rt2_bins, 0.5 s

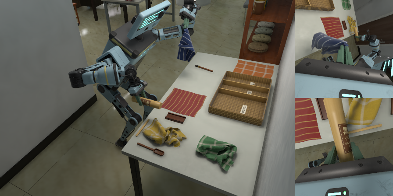R 397 -423 923, 29 1 -96, 0 -100 -1, 44. L 460 127 1200, 18 -75 -63, -50 -62 60, 2. Base. Camera 1025 -1417 1825, -41 69 -60, 88 47 -7

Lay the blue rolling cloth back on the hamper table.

0 128 128 128 128 128 128 168 128 128 128 128 128 128 255 218 167 128
